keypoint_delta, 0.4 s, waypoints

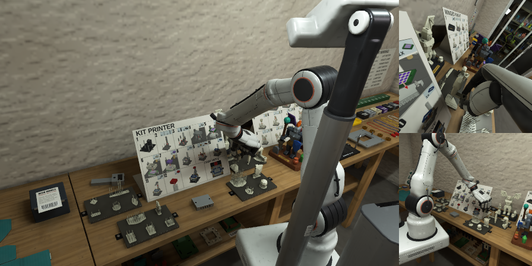R 231 752 1091, -4 98 17, 86 -5 51, 2, tips 19 51 177, 22 83 178, 10 64 89, -14 60 80, -31 59 72. Base. Camera 853, 3 51 86, 100 -6 0

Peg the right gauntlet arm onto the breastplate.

R498484514502499503494499498t504523492i504477491m500500500r500500499l501500500 B500500500
